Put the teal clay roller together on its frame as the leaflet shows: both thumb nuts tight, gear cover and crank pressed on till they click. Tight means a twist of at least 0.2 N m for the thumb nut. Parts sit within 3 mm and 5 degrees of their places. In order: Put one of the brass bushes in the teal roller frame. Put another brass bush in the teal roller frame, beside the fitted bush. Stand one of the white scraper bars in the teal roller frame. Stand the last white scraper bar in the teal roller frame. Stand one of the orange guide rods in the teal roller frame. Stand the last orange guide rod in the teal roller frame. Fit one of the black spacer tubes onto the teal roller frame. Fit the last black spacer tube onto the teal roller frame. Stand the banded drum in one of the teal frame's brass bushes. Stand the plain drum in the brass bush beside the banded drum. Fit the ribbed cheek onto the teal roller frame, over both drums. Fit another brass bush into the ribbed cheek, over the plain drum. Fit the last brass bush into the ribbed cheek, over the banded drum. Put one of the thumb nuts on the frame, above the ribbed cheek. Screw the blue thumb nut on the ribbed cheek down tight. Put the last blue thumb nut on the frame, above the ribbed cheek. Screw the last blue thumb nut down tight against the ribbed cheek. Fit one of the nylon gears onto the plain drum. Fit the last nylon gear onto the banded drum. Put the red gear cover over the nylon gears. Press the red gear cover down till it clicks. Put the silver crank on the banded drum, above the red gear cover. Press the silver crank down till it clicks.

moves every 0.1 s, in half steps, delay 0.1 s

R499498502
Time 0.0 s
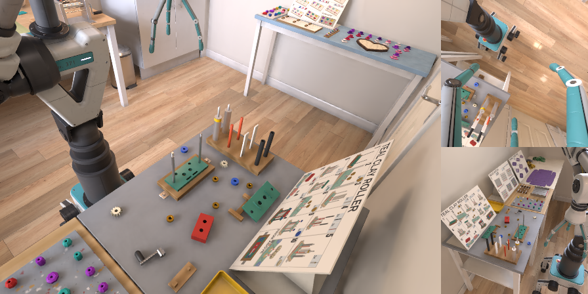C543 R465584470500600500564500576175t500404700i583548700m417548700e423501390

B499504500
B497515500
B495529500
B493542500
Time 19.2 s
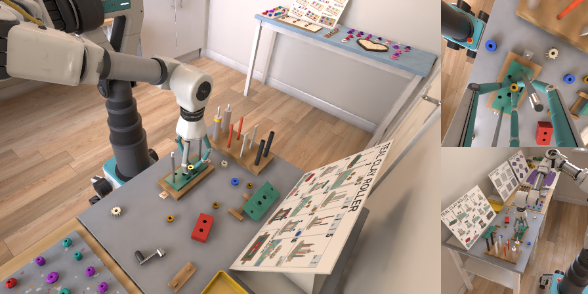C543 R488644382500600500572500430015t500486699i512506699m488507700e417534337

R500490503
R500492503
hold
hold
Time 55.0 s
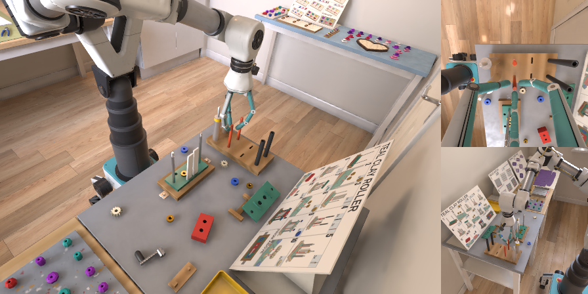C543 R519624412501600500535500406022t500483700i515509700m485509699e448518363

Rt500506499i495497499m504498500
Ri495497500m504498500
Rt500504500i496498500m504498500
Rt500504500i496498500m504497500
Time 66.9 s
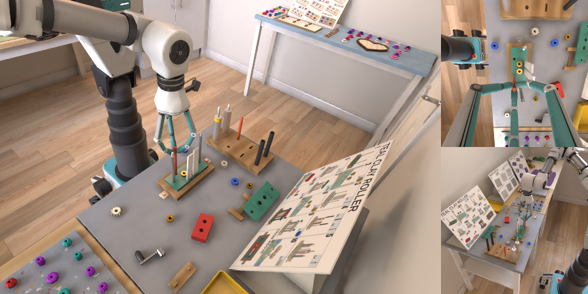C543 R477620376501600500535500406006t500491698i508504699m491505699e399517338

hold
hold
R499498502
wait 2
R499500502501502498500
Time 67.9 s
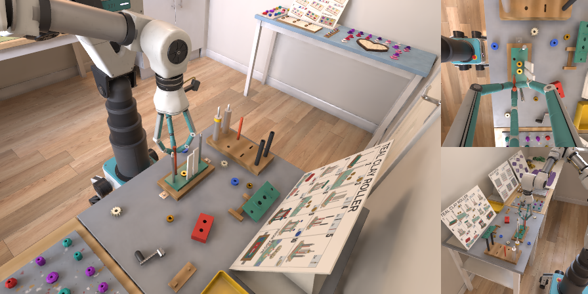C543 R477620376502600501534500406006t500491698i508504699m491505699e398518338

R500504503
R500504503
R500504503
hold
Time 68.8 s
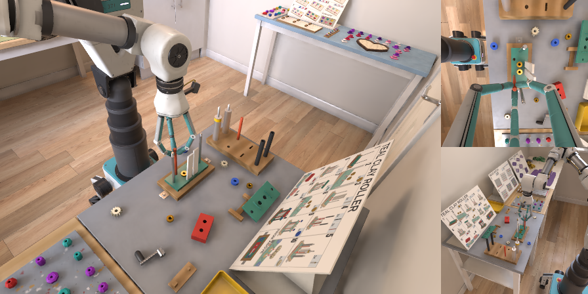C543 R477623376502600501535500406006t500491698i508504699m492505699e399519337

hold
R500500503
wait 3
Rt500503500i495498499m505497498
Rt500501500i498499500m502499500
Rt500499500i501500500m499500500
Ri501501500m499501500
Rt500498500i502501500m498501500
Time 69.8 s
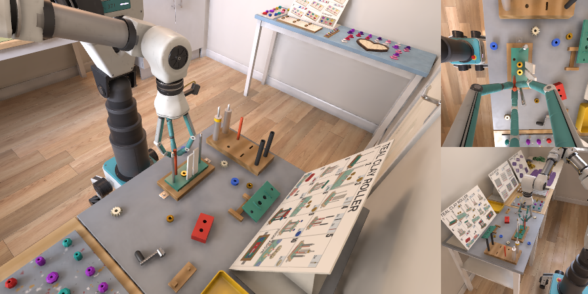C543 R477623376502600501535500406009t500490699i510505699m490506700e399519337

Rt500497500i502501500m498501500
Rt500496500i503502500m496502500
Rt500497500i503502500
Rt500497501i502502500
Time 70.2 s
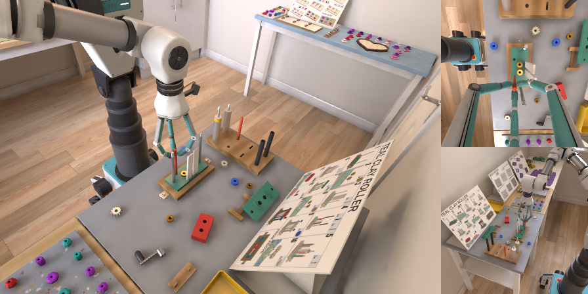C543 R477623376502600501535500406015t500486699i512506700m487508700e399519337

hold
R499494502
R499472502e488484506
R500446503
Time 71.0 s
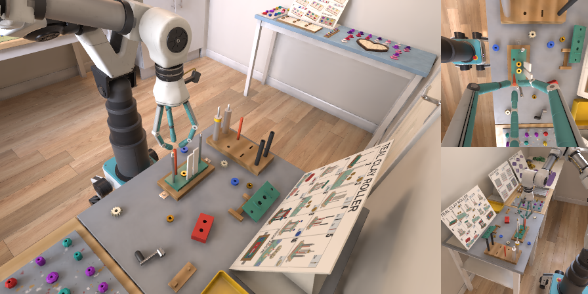C543 R478612377503600500534499406019t500484700i514508700m486508700e398513340

R582476577500516503500e601468541
R591492587500518503500e613474548
R596500591500518500500e615484552
R595506593500518500500e612492555
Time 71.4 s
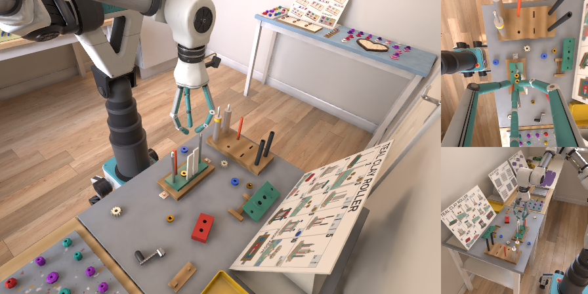C543 R492608389501600500525500403019t500484700i514508700m486508700e417507348

R595510590500520500500e609498560
R595516590500520500500
R595520590501518498500
R595520590501518498500
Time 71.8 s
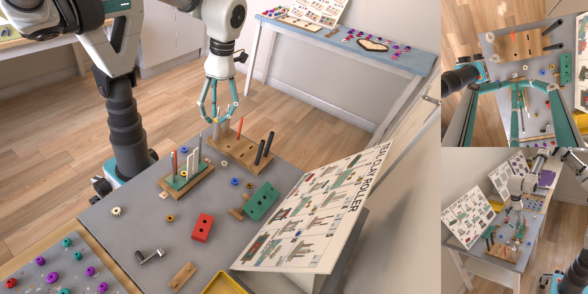C543 R508610405500600500514500401019t500484700i514508700m486508700e437508360

R591524587501518498500e594522574
R585526582498518499500
R565528566498514499500
R544526544
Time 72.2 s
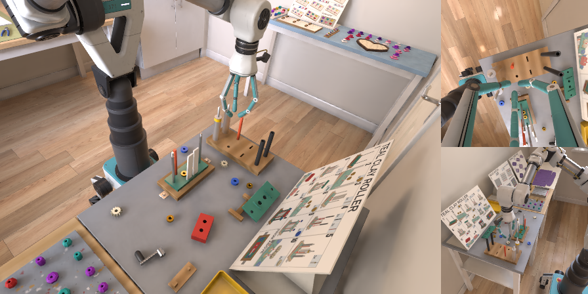C543 R525615420500600500502500400019t500484700i514508700m486508700e453512373

R522518523501504498500
hold
hold
hold
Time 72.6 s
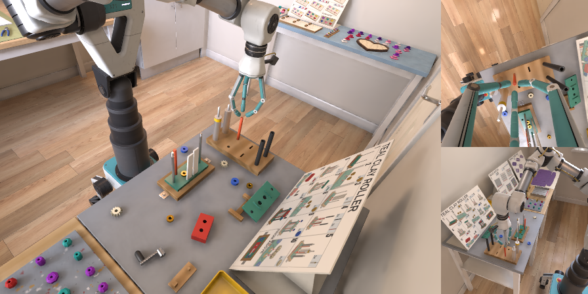C543 R528618423500600500501500400019t500484700i514508700m486508700e456514375

hold
hold
R499516502t500499500i501501500m499500500
R499530502
R500538503
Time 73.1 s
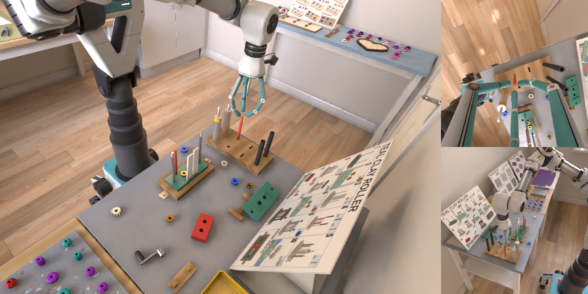C543 R528620423500600500501500400021t500483700i515508700m485508700e456515375

R500530503
R499518504
R497508503498500499500
hold
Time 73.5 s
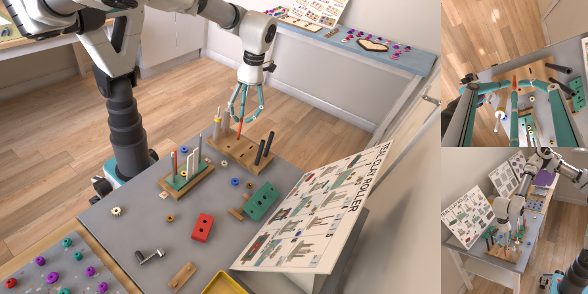C543 R528624423500600500501500400021t500483700i515509700m485508700e457517375

R500498503
hold
hold
Rt500506500i495497500m505497500
hold
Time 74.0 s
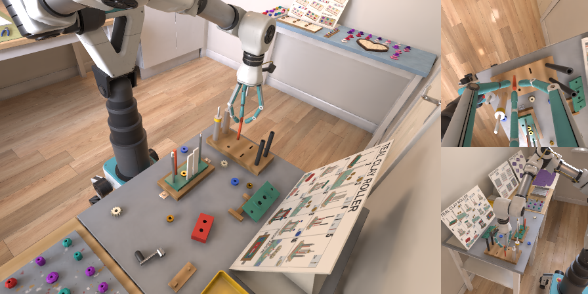C543 R528624423501600500501500400018t500485700i514508700m486508700e457517375

Rt500506500m505497500
Rt500506500i495497500m505497500
Rt500506500m505497500
Rt500502499i498499499m502499499
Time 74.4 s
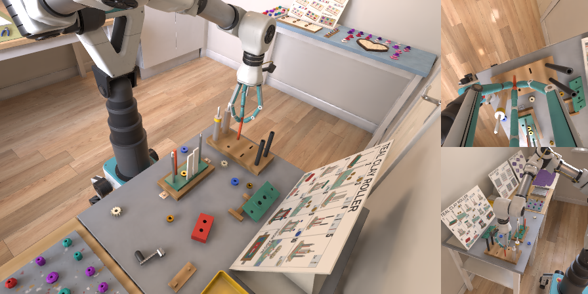C543 R528624423501600500501500400007t500491701i509506700m491505701e457517375

Rt500505497i493496496m507496496
Rt500506497i492495496m508495496
R500490503
R500474503
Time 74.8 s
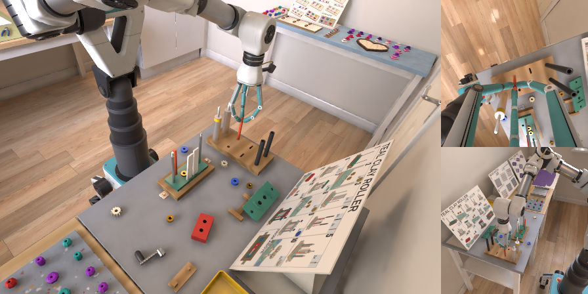C543 R528624423501600500501500400006t500492699i509505699m492505699e457517375

R497448500
R493420497e478464498
R483396489e465452492
R469384478499500502500e450446482
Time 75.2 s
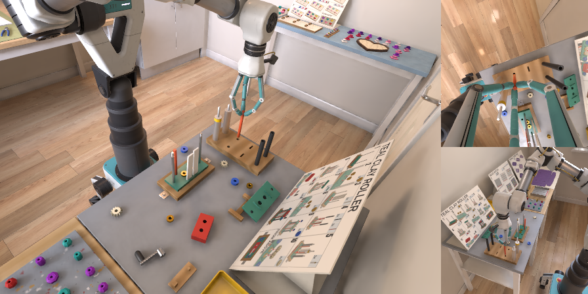C543 R527610421501600500501500400006t500492699i509505699m492505699e453511374

R455382466e436446471
R441386455e425448462
R434392449e416452457
R426400442e410458455
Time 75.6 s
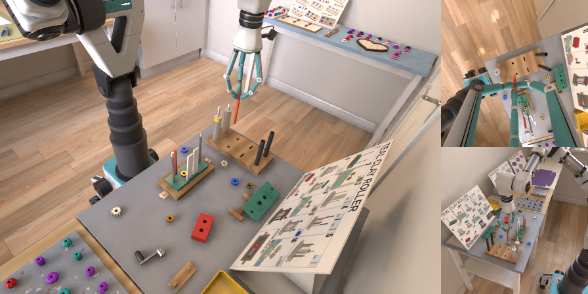C543 R518593414501600500501500400006t500492699i509505699m492505699e441501368

R421410436e405468451
R415422431e399476449
R408442426e398486448
R404468422e395500443
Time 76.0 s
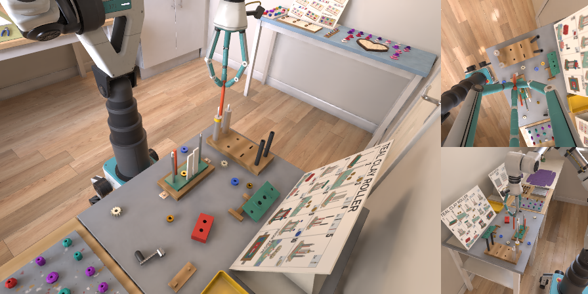C543 R504579402501600500501500400006t500492699i509505699m492505699e423496360

R408508426e403516442
R421552436e423534443
R440590454e451544450
R461616471e478550457
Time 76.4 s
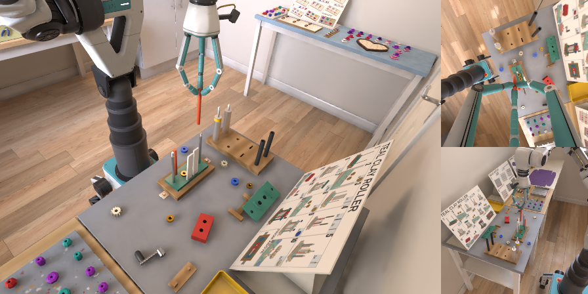C543 R490585390501600500501500400006t500492699i509505699m492505699e408500350

R480628486e502552466
R491632495e518554471
R496622502e525552476
R496602505e522544482
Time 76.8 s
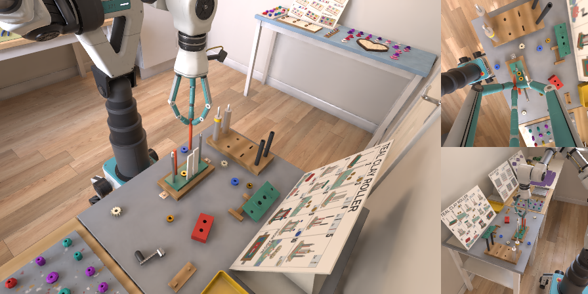C543 R487610388500600500501500400006t500492699i509505699m492505699e411509345

R498570506
R499536504i492497497m508496497
hold
hold
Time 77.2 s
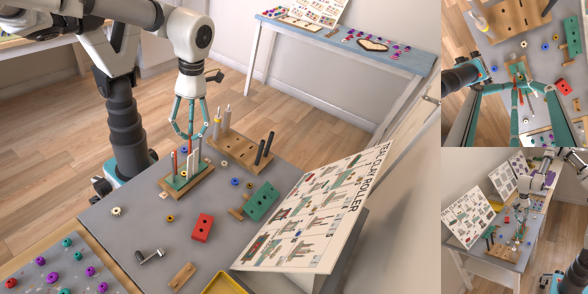C543 R487617388500600499501499400006t500492699i509505699m492505699e413512344

hold
R499504504
R499508504498498499500
R499510504
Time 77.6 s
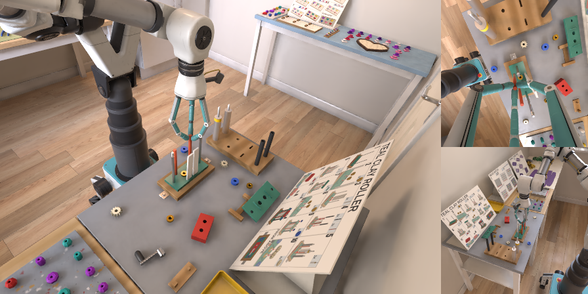C543 R487618388500600499501499400006t500492699i509506699m492505699e413513344

R499506504
R499504504
R500504503
R499506502
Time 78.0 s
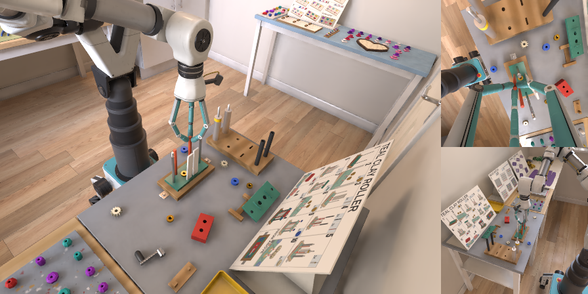C543 R487619388501600499502499400006t500492699i509506699m492505699e414513344

R499506502
hold
hold
hold
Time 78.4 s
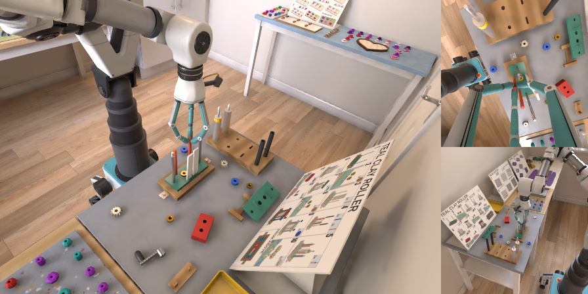C543 R487620388501600499502499400006t500492699i509506699m492505699e414514343

R500504503
R500508503
R500508503
hold
hold
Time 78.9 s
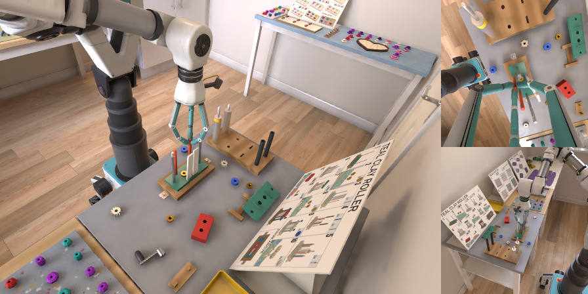C543 R487622388501600499502499400006t500492699i509506699m492505699e414515343

hold
Rt500504499i495497498m506497498
Rt500501499i498499499m502499499
Rt500499500i501500500m499500500
Rt500499500i501501500m499501500
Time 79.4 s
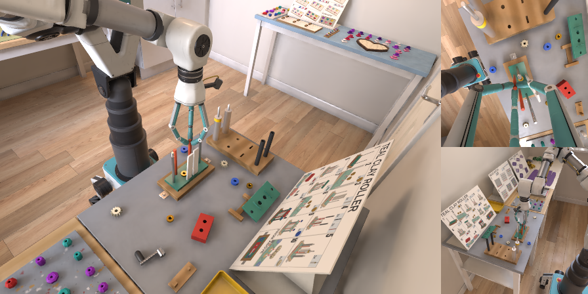C543 R487622388501600499502499400008t500491699i510506699m491505700e414515343

Rt500498500i501501500m498501500
Rt500497500i502501500m498501500
Rt500494500i504502500m496502500
hold
Rt500497500i502501500
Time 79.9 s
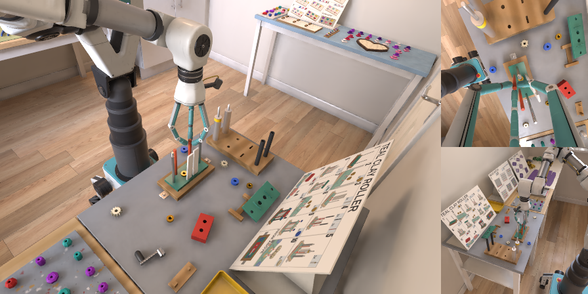C543 R487622388501600499502499400016t500486699i513508699m487507700e414515343

hold
R500494503
R500472503
R500446503
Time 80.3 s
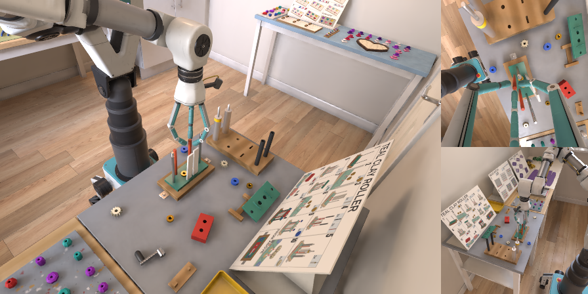C543 R487621388501600499502499400019t500484699i514508699m486508700e414514343

R499426504e478466511
R505422504
R528440507
R559464510
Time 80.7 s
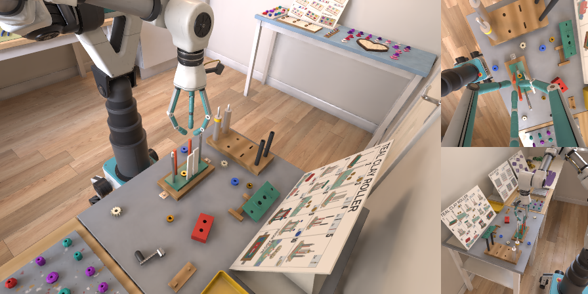C543 R488609388501600499502499400019t500484699i514508699m486508700e412509345

R594488512
R618500513500498503500
R628508514
R632510515500498500500e604530546
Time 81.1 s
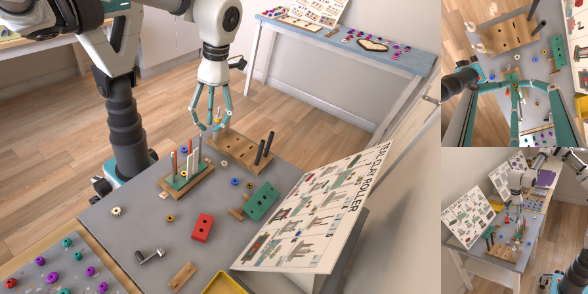C543 R506608390499600499502499400019t500484699i514508699m486508700e427511351

R631514516500498497500e601532551
R630516515500496497500e600538555
R628520514
R621524513
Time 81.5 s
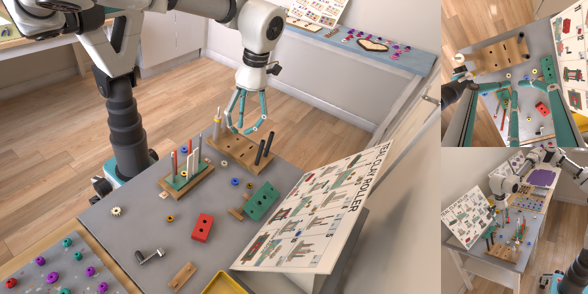C543 R532611392499600500504500400019t500484699i514508699m486508700e445517361

R594526512
R564524510500498497500
R532516505
hold
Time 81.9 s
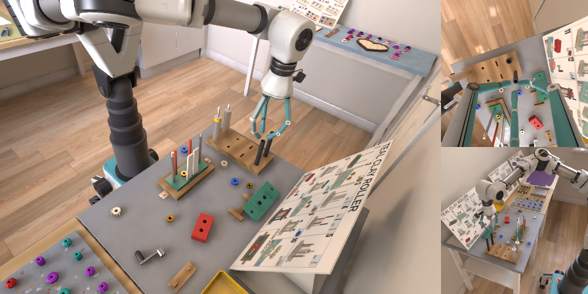C543 R542616393500600500505500400019t500484699i514508699m486508700e455524368

hold
R500498503
hold
hold
R500514503t500496500i504502500m496502500
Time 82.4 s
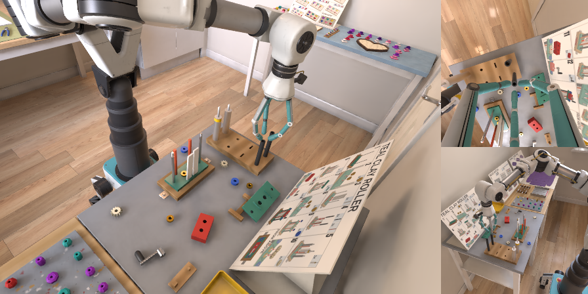C543 R543616393500600500505500400019t500484699i514508699m486508700e456524368

R499530504
R497536503
R497530503500502500500t500499500
R499518502
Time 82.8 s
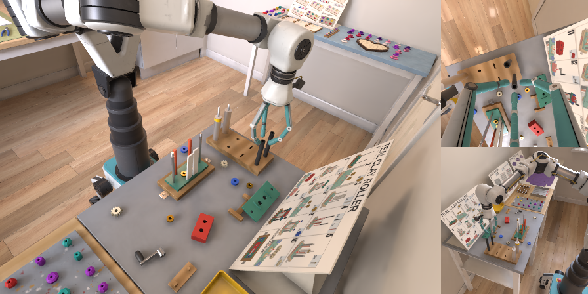C543 R543621393500600500505500400028t500480699i518510700m482510700e456527367

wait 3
R499498504
hold
hold
Rt500503500i498498500m503498500
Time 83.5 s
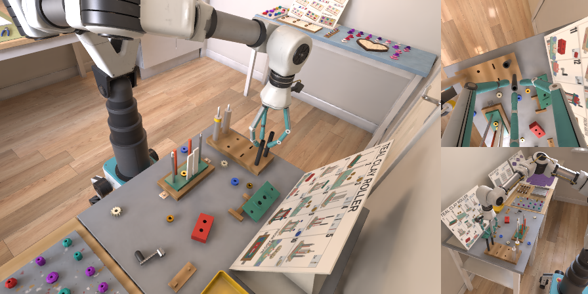C543 R543622393500600500504500400028t500480699i518510700m482510700e456528367

Rt500505500i496497500m505497500
Rt500505500i496498500
Rt500505500i495498500m505497500
Rt500505500i495498500m505497500
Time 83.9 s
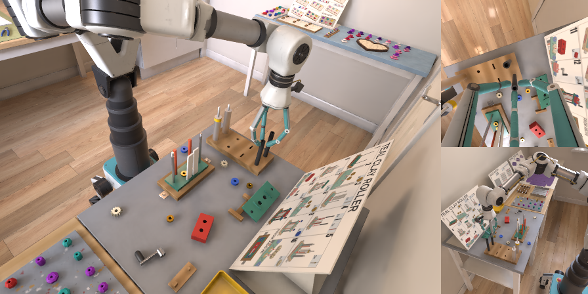C543 R543622393500600500504500400014t500487699i512507700m489506700e456528367

Rt500505500i496497500m505497500
Rt500501500i499499500m501500500
Rt500504498i494497497m506497497
R499496502t500507497i490495496m510494495e505494507
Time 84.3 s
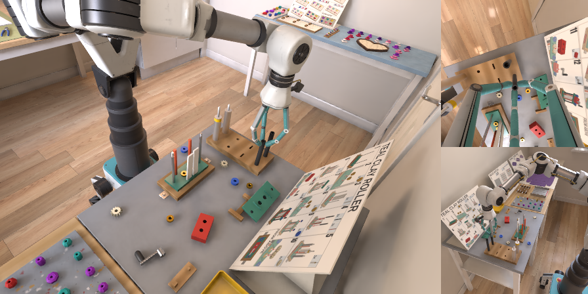C543 R543622393500600500504500400011t500488699i511507700m490506700e456528367

R499482502e502488507
R496464502500498500500t500506498m509495497e497484503
R480442496500496500500
R459426487500492500500t500504499i493495498m508497498
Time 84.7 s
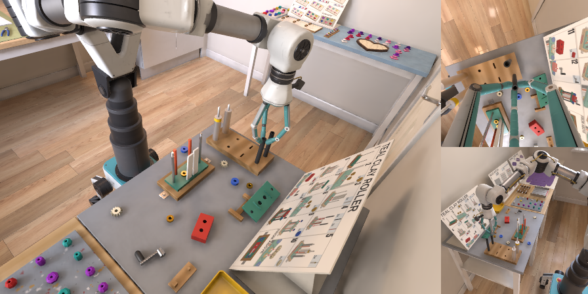C543 R542618393500600500505500400010t500489699i510507699m490505699e455524367

R432418476500486500500t500503499i495495498m507498498
R412420469500480500500i494495498
R398426464499478502500m506498498e407454443
R391434460500476503500t500504499e399458444
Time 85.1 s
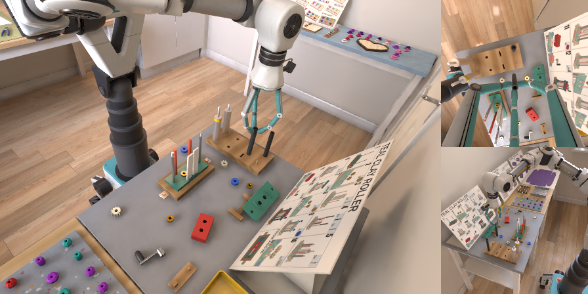C543 R528604387501600500515500401010t500489699i511506700m491505700e441516358

R388440460500476503500t500505498i492496497m507497497e396464447
R385444461500476503500t500506498i491495497m508496497
R383448459500476503500i491495496
R383452459500476503500
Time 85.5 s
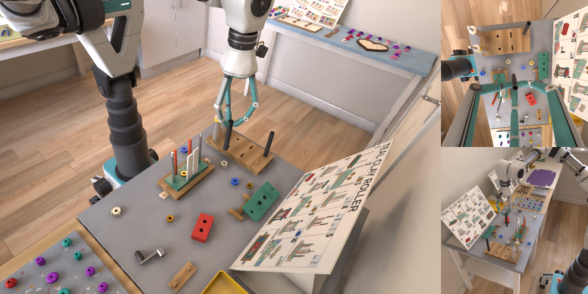C543 R506593379501600500531500405010t500489699i511506699m491505699e422510349

R382456458499474502500m509496496
R382458458500474500500m509496497e378500463
R385464458500474503500
R392472461500478503500
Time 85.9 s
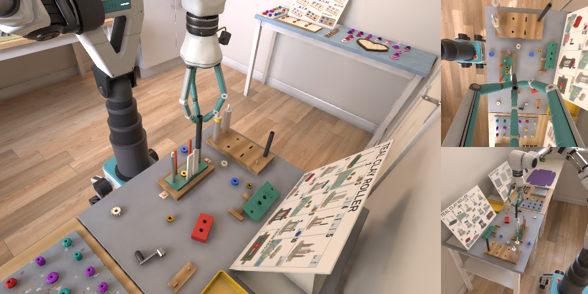C543 R488587372501600500544499410010t500489699i511507699m491505699e401510342

R421490474500484503500
R450504485499490502500
R478508495
hold
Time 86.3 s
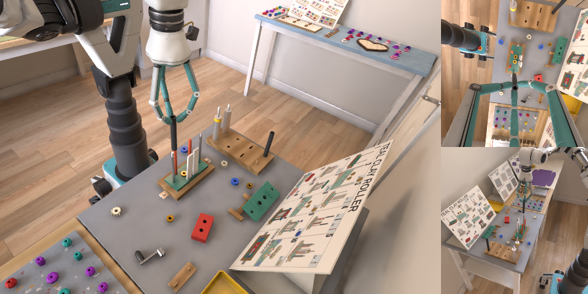C543 R477587368501600500551500414010t500489699i511507699m491505699e390513339

hold
hold
R498504506i491494497m509497497
R497510507498500499500
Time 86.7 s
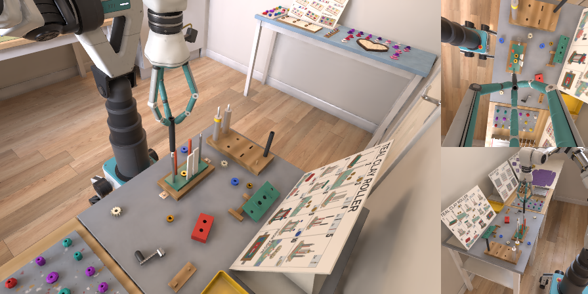C543 R477587368500600500551500414010t500489699i511506699m491505699e390513339

R497510507
R498506506
R497504503498500499500
R499504502
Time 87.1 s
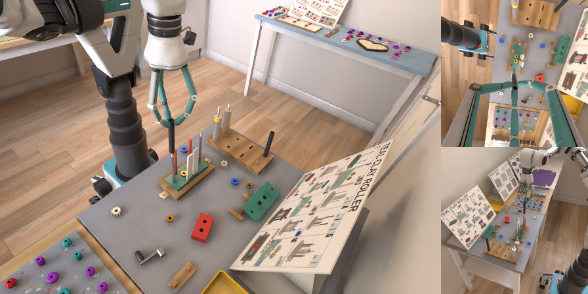C543 R477589368501600499551499414010t500489699i511506699m491505699e390513339

R499506502
R500508503
hold
hold
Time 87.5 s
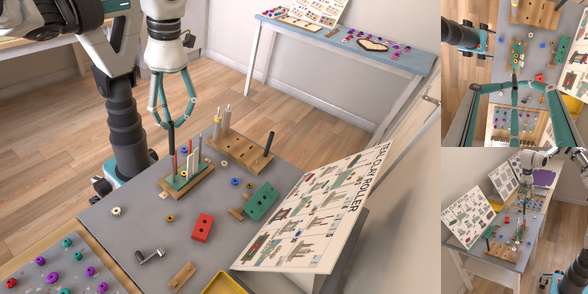C543 R477591368501600499551498414010t500489699i511506699m491505699e390514338

hold
hold
R499522504
R499550504e498520490
R499578504e503530487
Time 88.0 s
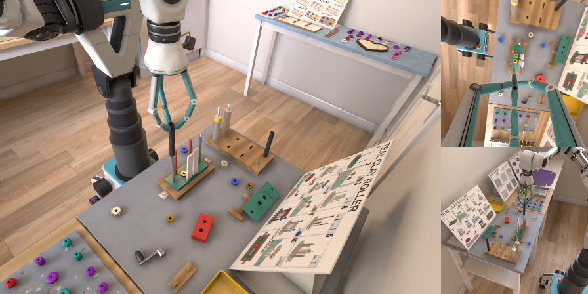C543 R476594368501600499551498414010t500489699i511506699m491505699e390515338

R499592502498500499500e503538484
R500598503e507544482
R499600504500500497500e507548482
R499588504
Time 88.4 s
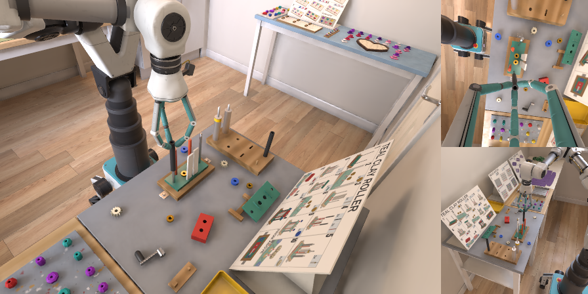C543 R477611368501600498551498414010t500489699i511506699m491505699e392522335

R499572504
R500544503
hold
hold
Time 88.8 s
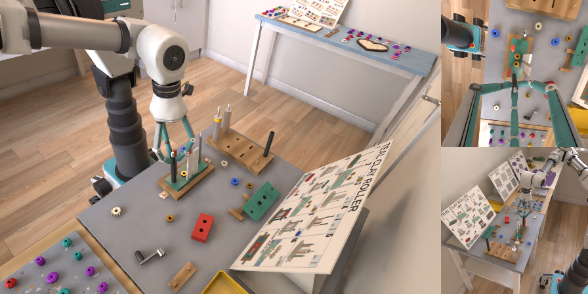C543 R476621368502600499551498414010t500489699i511506699m491505699e394527334

hold
hold
Rt500502499i495497498m505499498
Rt500501500i500500501m500500501
Rt500499500i501500500m499500500
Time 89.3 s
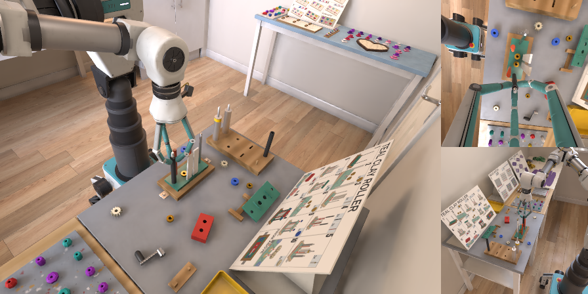C543 R477621368502600499551498414011t500489699i511506699m491505699e393527334

Rt500498500i501501500m499501500
Rt500498500i502501499m499501499
Rt500497500i503501500m498502500
Rt500496500i503502500m495503500
